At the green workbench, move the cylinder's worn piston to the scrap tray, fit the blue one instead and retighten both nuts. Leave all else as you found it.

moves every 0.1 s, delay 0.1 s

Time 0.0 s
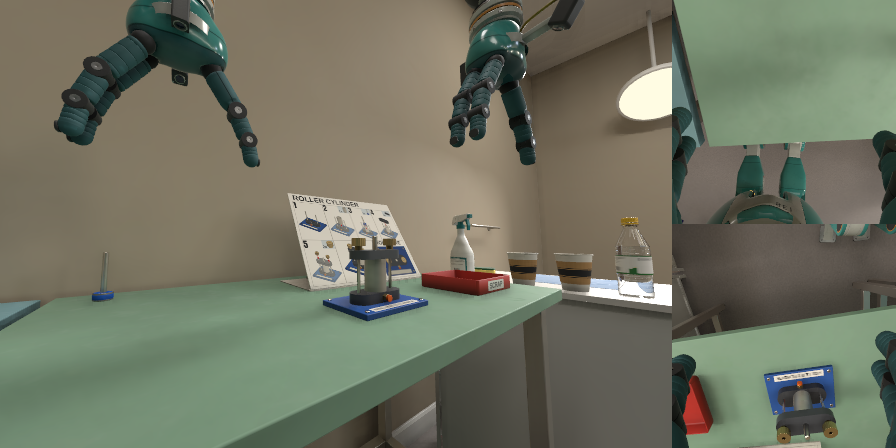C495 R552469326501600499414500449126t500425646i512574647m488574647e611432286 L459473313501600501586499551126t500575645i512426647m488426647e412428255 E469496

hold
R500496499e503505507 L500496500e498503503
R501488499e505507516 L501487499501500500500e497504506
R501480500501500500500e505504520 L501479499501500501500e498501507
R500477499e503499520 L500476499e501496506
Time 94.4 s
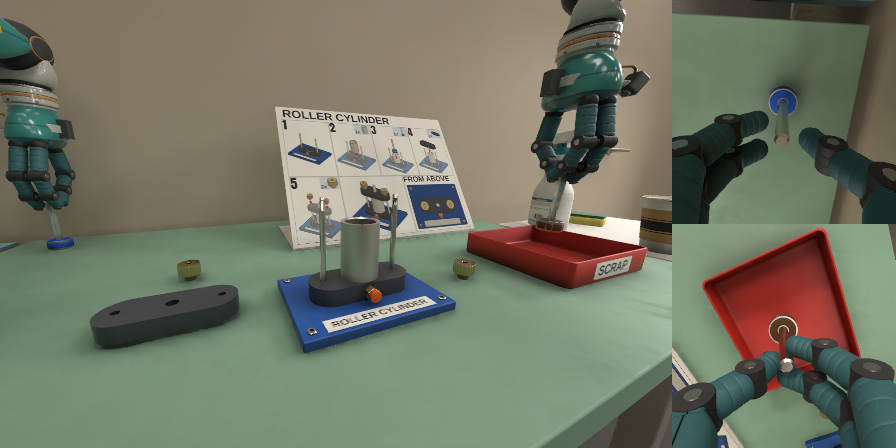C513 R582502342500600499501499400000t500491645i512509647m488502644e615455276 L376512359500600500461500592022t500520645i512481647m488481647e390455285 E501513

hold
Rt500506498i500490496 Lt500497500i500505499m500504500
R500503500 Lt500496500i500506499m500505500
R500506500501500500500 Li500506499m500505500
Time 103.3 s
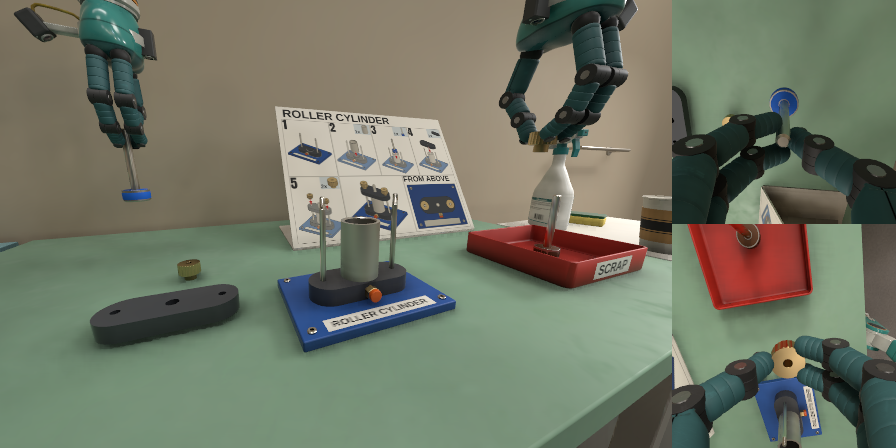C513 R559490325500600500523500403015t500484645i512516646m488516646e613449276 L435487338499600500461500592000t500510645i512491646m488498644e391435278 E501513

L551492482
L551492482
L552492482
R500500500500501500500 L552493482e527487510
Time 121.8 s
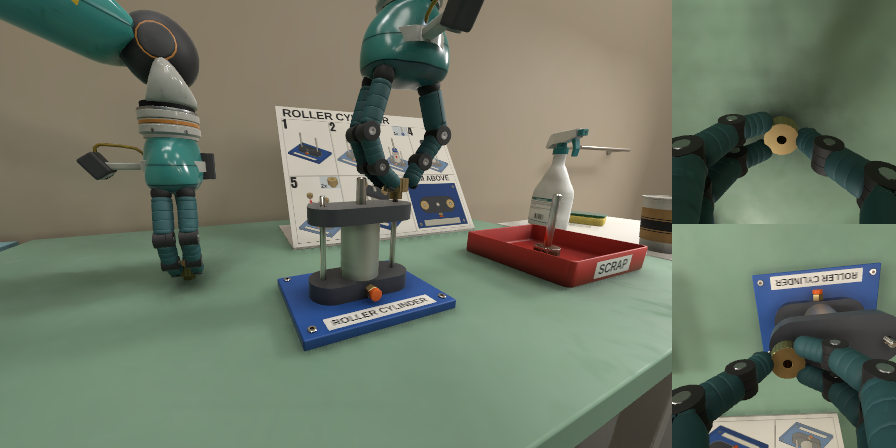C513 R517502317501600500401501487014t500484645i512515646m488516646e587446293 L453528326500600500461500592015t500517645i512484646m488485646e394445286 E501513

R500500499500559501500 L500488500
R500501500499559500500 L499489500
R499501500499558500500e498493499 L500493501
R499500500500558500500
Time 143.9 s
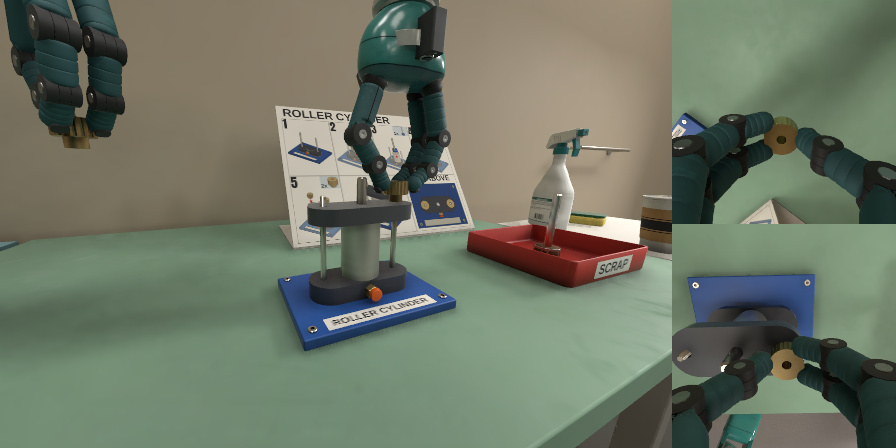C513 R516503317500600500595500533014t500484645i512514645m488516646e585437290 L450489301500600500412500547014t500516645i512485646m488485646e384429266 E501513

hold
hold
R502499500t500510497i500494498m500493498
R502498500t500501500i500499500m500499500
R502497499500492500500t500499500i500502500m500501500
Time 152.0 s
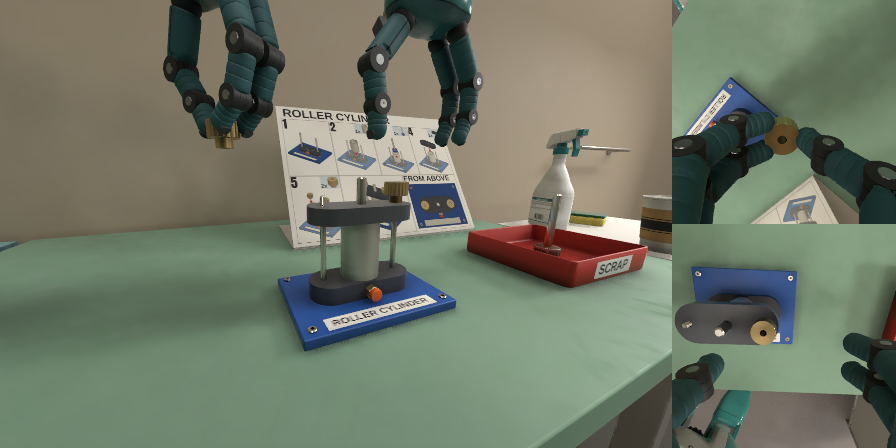C513 R524489319500600500585500553088t500446645i512551646m488551647e591435286 L479489306500600499412500547014t500517645i512485646m488486646e409422283 E501513

R552490509500462499500e533504480 L541513508
R552493509500462499500 L527517505
R550496509500462499500 L513518502
R540498508500461499500 L504511501t500484493i500510496m500516493
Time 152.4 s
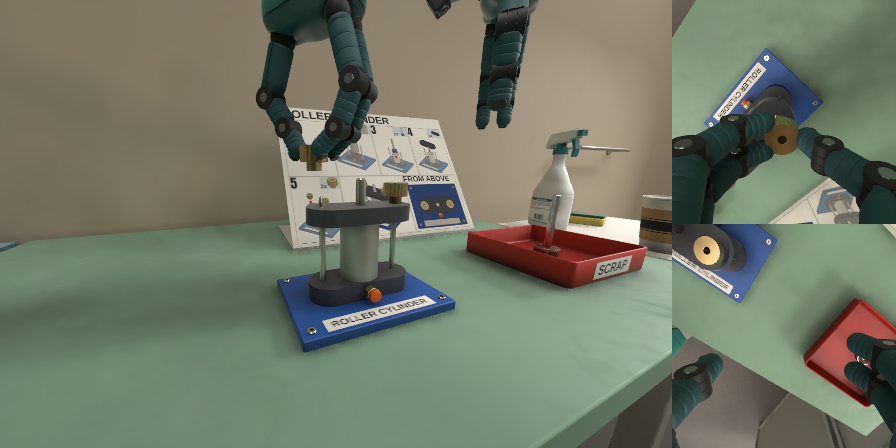C513 R549484323500600500537500593090t500446645i512553647m488553646e608439277 L496496309500600499412500547014t500517645i512485646m488486646e425425291 E501513

R529499505501464499500 L500504500t500487495i500507498m500513495
R515499503501478500500
R505500501500492500500
hold
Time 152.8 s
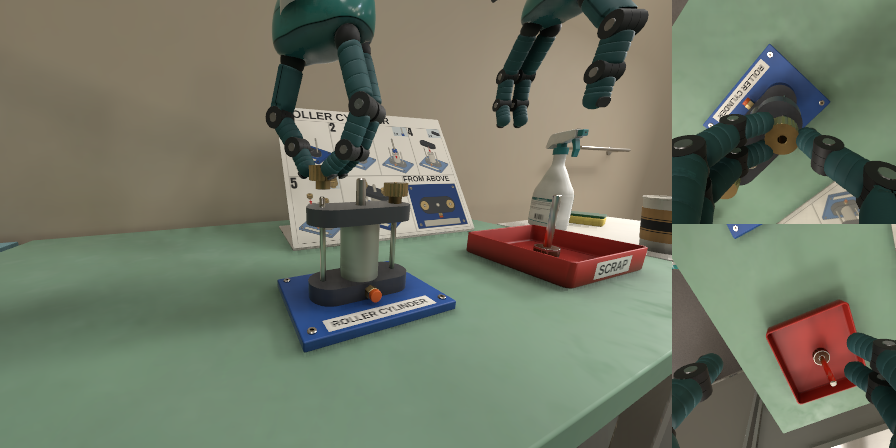C513 R559483325499600500496500600090t500446645i512553647m488553646e612441274 L497498309500600499412500547015t500517645i512485646m488485646e426425291 E501513

hold
L500501501501500500500
L499503501
L499505500
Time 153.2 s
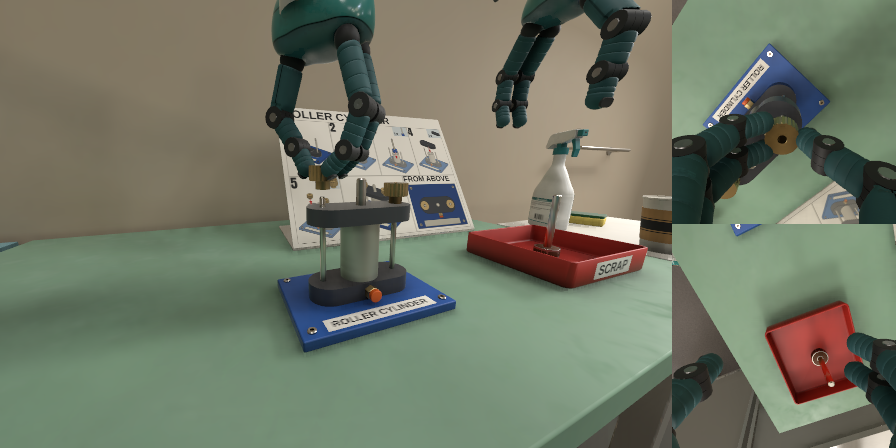C513 R559484325500600500496500600090t500446645i512553647m488553646e612441274 L497498310500600500412500547015t500517645i512485646m488485646e425425291 E501513

L500507500
L500507500
L500506500
hold
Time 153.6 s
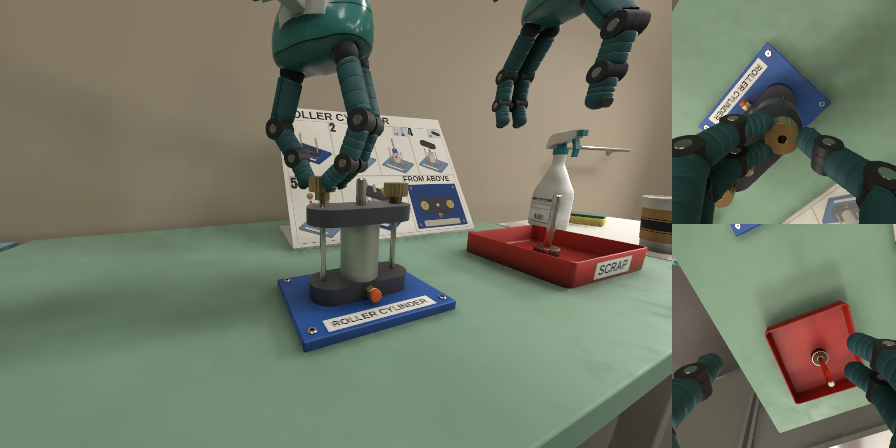C513 R559484325500600500496500600090t500446645i512553647m488553646e612441274 L497501310500600500412500547015t500517645i512485646m488485646e426426292 E501513

hold
L500501501500525500500t500484493i500510496m500515494
L500501501500550500500
L501500501499559500500t500483493i500511496m500516494
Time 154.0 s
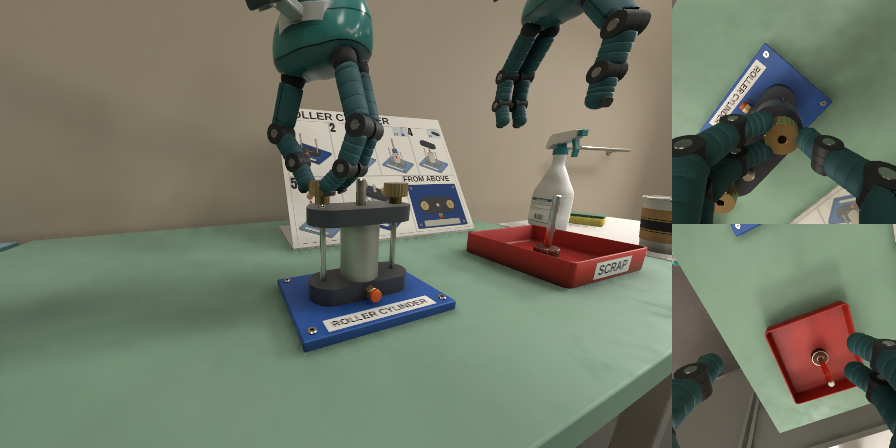C513 R559484325500600500496500600090t500446645i512553647m488553646e612441274 L497501310500600500426500568015t500517645i512485646m488485646e425429293 E501513

L501501501499560500500t500481491i500512495m500518492e499510505
L501501501500560500500
L501500500500560500500
L501500500500560500500
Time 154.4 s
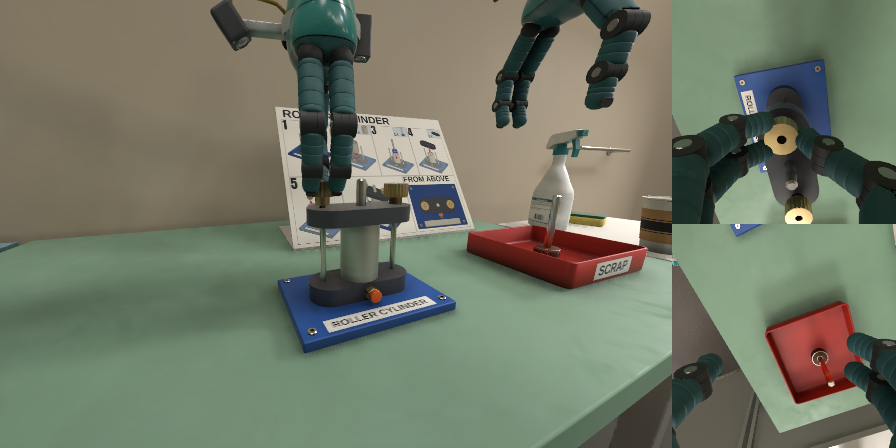C513 R559484325500600500496500600090t500446645i512553647m488553646e612441274 L497502310500600500495500600014t500517645i512485646m488485646e424433295 E501513

L501501500500560500500
L501500500500560500500
L501500500500559500500e499508503
L501500500499559500500
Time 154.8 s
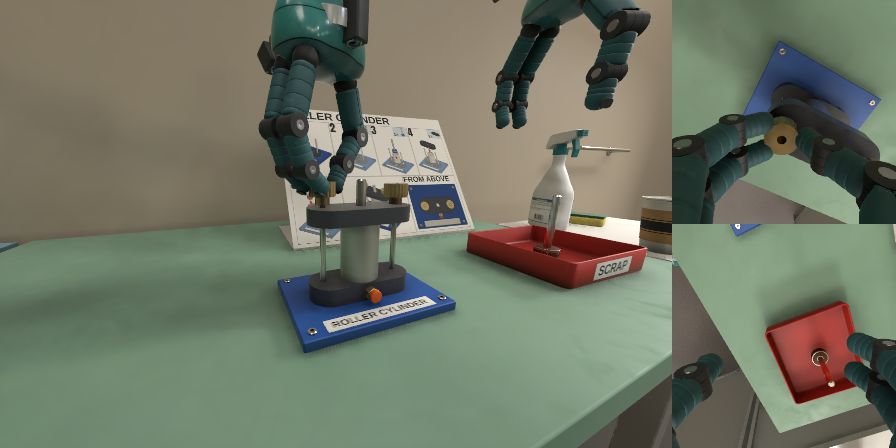C513 R559484325500600500496500600090t500446645i512553647m488553646e612441274 L497502310500600500575500566014t500516645i512485646m488485646e423439297 E501513

L501500500499560500500
L500500500500560500500
L500500499500560499500
L500500500499560500500e499507502
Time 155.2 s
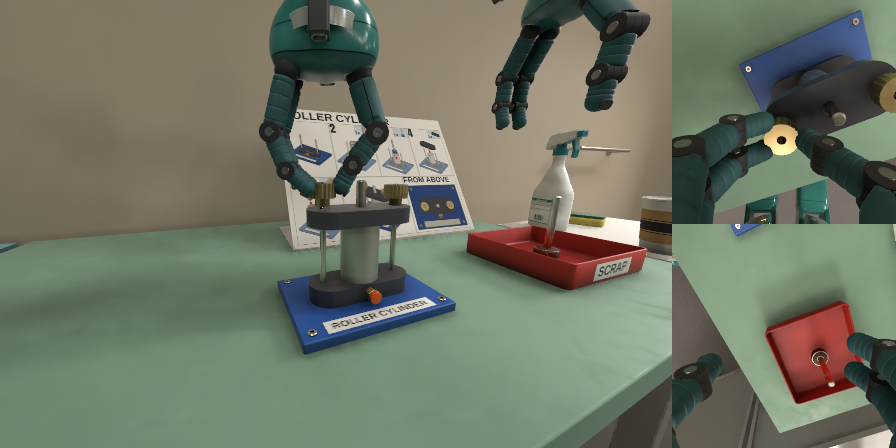C513 R559484325500600500496500600090t500446645i512553647m488553646e612441274 L497502309500600500599500483014t500517645i512485646m488485646e423444299 E501513

L500500500499560500500
L500501500500560500500
L500501500500560500500
L500500500500560500500
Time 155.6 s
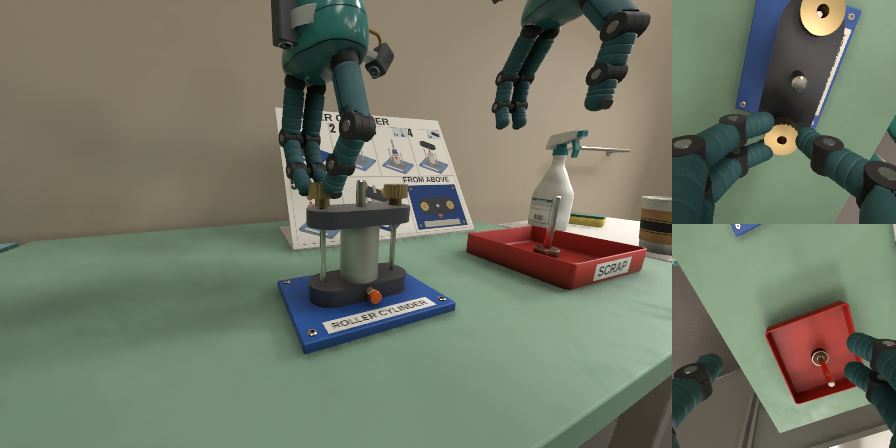C513 R559484325500600500496500600090t500446645i512553647m488553646e612441274 L497502309500600500539500408014t500517645i512485646m488485646e423449300 E501513

L499500500499560500500e500508502
L499500501499560500500
L500500501499560500500
L500500501500560500500e499506501
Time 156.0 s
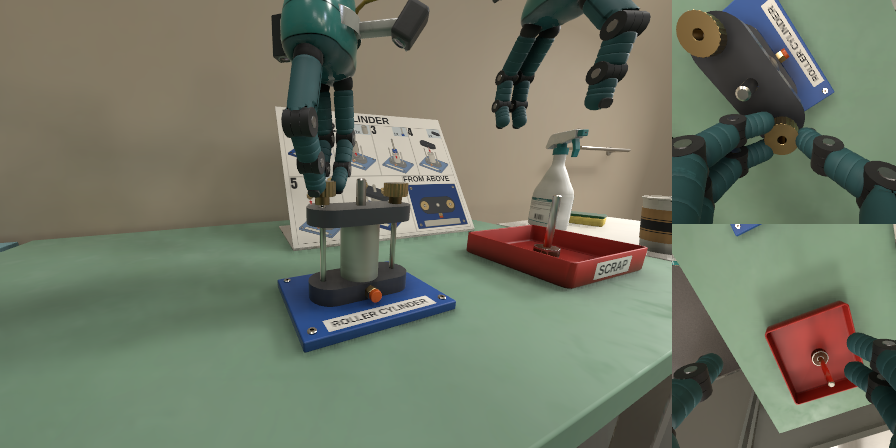C513 R559484325500600500496500600090t500446645i512553647m488553646e612441274 L497502309500600500462500407014t500517645i512485646m488486646e423451301 E501513

L500501501500556500500
L500501501500535500500
hold
L500500500500502500500
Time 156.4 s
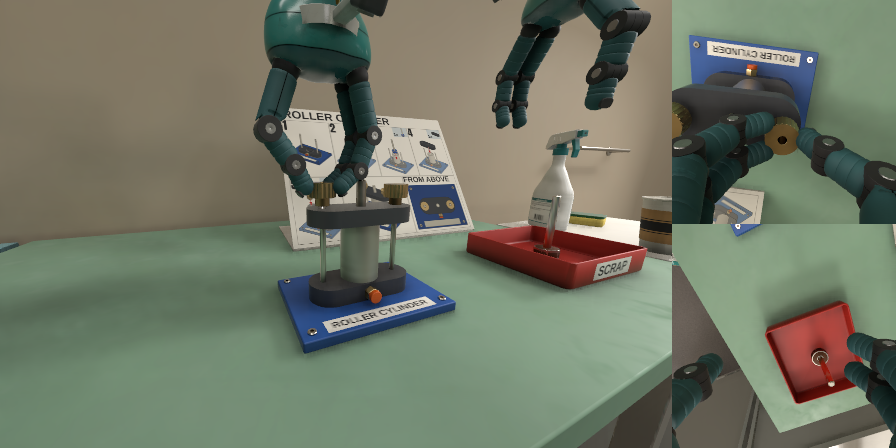C513 R559484325500600500496500600090t500446645i512553647m488553646e612441274 L497502309500600500410500457014t500517645i512485645m488486646e423454301 E501513

hold
Lt500485494i500509497m500513495
Lt500495498i500503499m500505498
L500499501500498500500t500501500i500499500m500499500
L501497501500492500500t500502500i500498500m500498500
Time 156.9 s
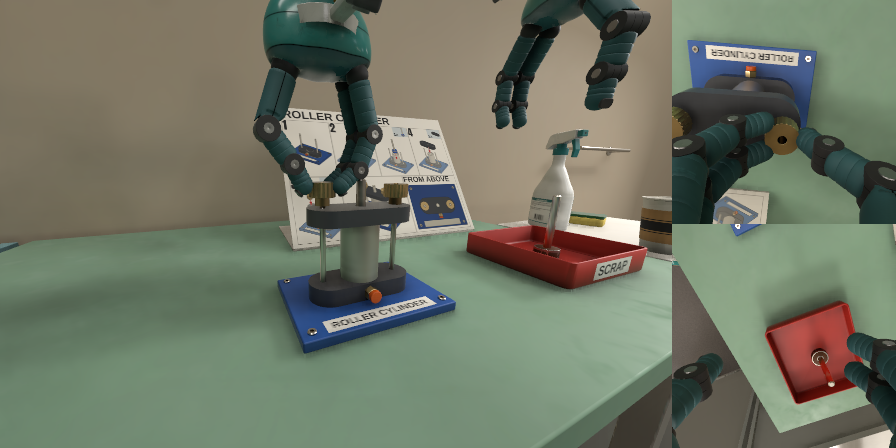C513 R559484325500600500496500600090t500446645i512553647m488553646e612441274 L497502309500600500409501459015t500517645i512485646m488485646e423454301 E501513

L501496501500483500500t500502500i500497500m500497500
L501496500500466500500
L501498500500450500500
L500499500500443500500e501490498
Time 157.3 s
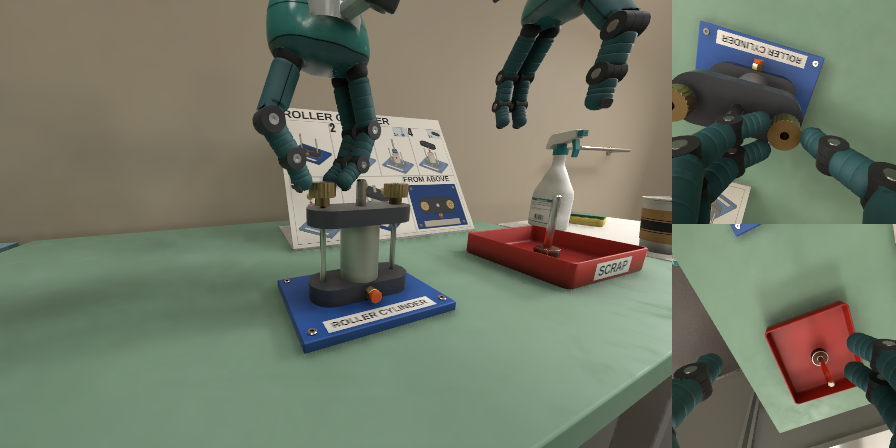C513 R559484325500600500496500600090t500446645i512553647m488553646e612441274 L497501309500600500424500435022t500521645i512482646m488482646e423453301 E501513

L500500500500442500500t500500499
L500500500500442500500
L500500500500442500500e499489497
L500500500501442500500m500499500
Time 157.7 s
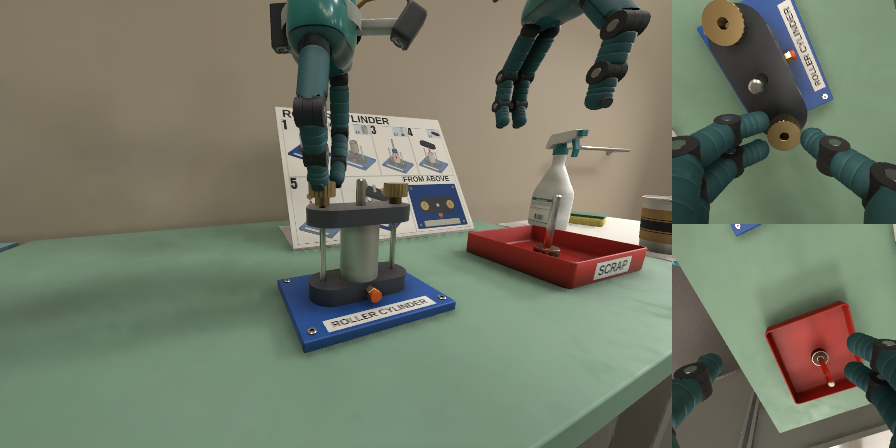C513 R559484325500600500496500600090t500446645i512553647m488553646e612441274 L497500309500600500510500401022t500521644i512481646m488482646e423448300 E501513

L500500500501441500500t500501501i500499500m500498500
L500500499500441500500
L500500500500442500500i500498501e501489497
L500500500501442500500m500499501
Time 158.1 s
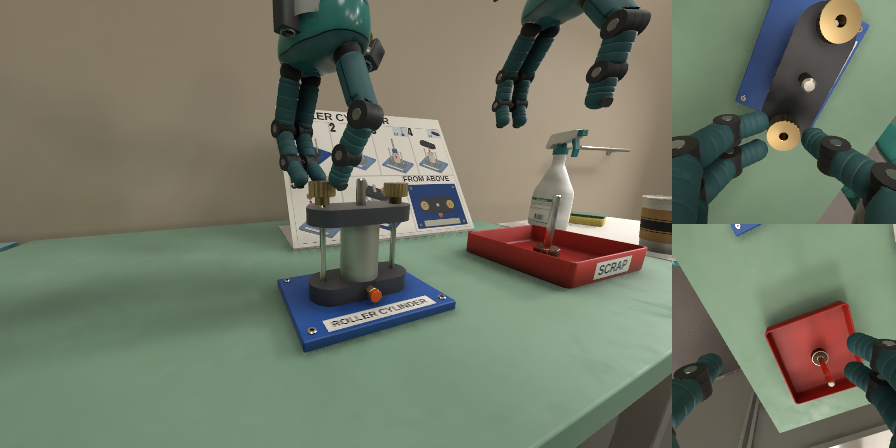C513 R559484325500600500496500600090t500446645i512553647m488553646e612441274 L497500309500600500583500444024t500522645i512481646m488480646e423443299 E501513

L500500500501442500500
L500500500500442500500
L500500501500442500500e502488496
L500499501501442500500
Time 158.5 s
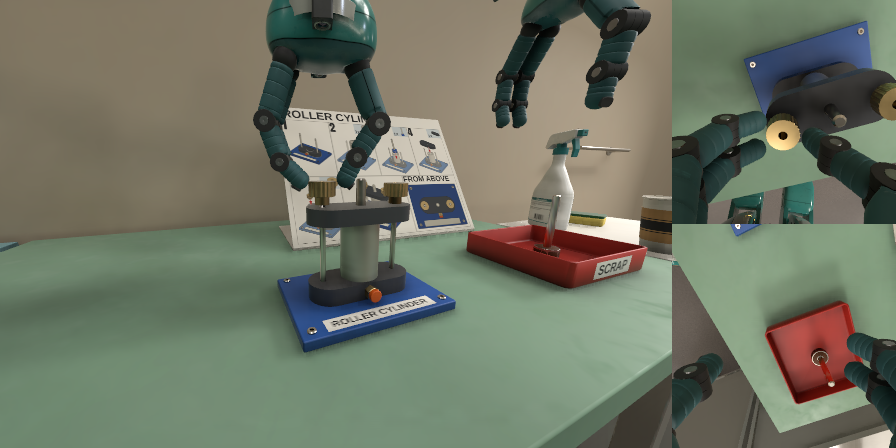C513 R559484325500600500496500600090t500446645i512553647m488553646e612441274 L497500309500600500596500527026t500522645i512479647m488479647e423439297 E501513

L500499500500442500500
L500501500500442500500
L500500500501441500500e502486494
L500500500501441500500
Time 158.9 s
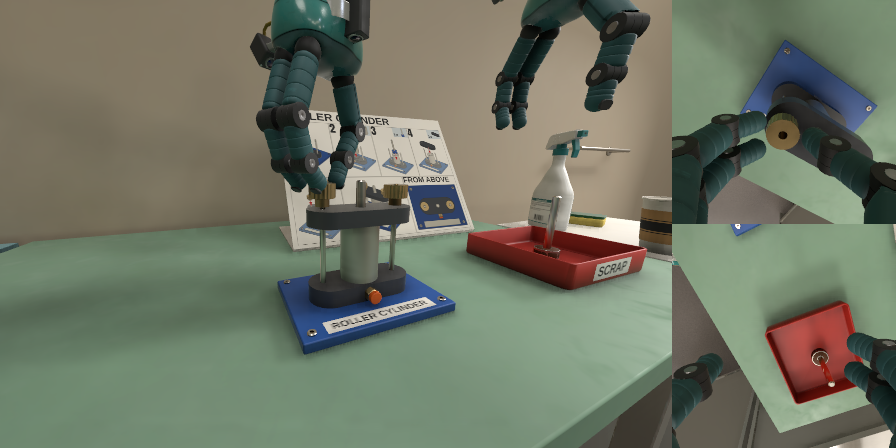C513 R559484325500600500496500600090t500446645i512553647m488553646e612441274 L497501309500600500541500591026t500522645i512479647m488479647e424434295 E501513

L500500500500442500500
L500499500500442500500
L500500500500442500500e504485493
L500503499500442500500
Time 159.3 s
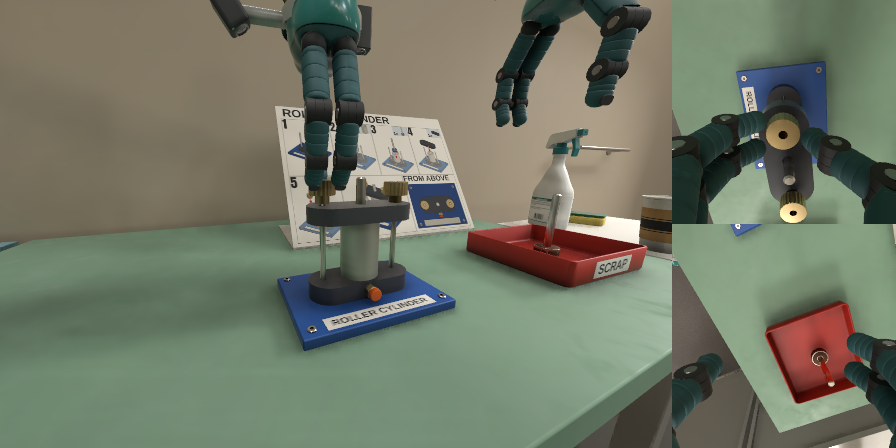C513 R559483325500600500496500600090t500446645i512553647m488553646e612441274 L497500310500600500457500590026t500522645i512479647m488479647e425428293 E501513

L500504499500446500500
L499504500500466500500
hold
L500500500500498500500
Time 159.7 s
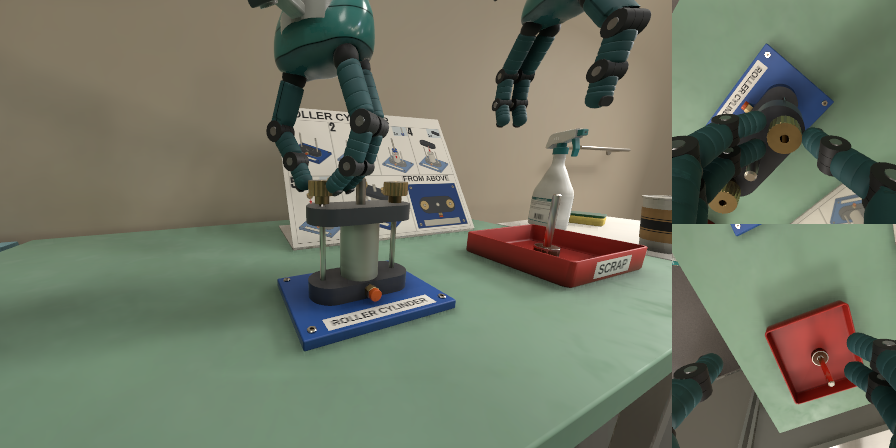C513 R559483325500600500496500600090t500446645i512553647m488553646e612441274 L497501309500600500413500549026t500522645i512479647m488479647e426426291 E501513

hold
hold
Lt500496500i500505500m500505500
Lt500495500m500506500
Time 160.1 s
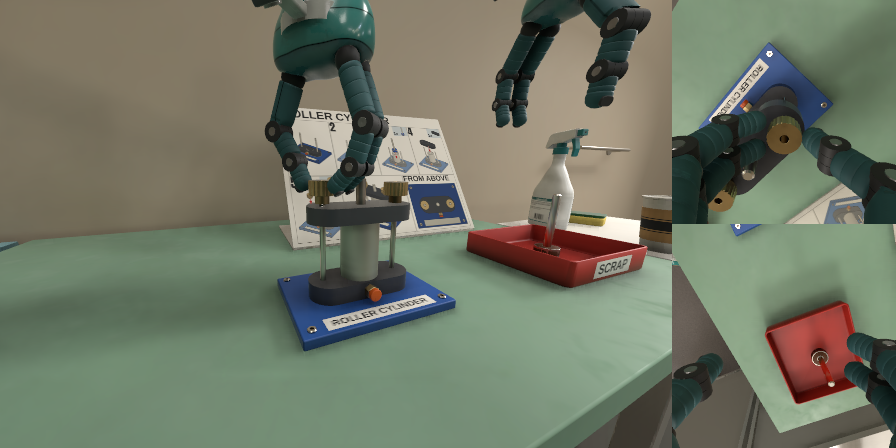C513 R559483325500600500496500600090t500446645i512553647m488553646e612441274 L497501309500600500412500547025t500522645i512479647m488479647e426426291 E501513

Lt500495500i500506500
Lt500496498i500503498m500503498
Lt500489495i500507496m500507496
Lt500482492i500512495m500512495
L500500500500504500500t500481491i500512495m500513495
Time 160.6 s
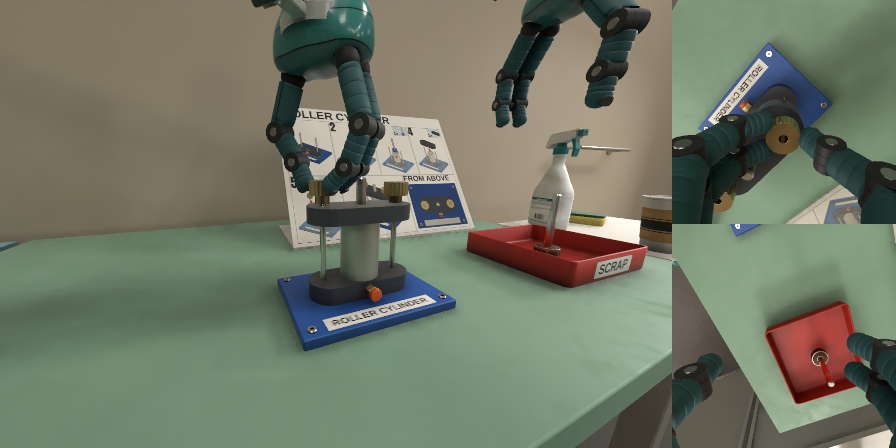C513 R559483325500600500496500600090t500446645i512553647m488553646e612441274 L497501309500600500412500547017t500518645i512485646m488485646e426426291 E501513

L500499500500525500500t500480491i500513495m500514495
L500499500500547500500
L501499500500558500500i500514495
L501499500500560500500e498510505
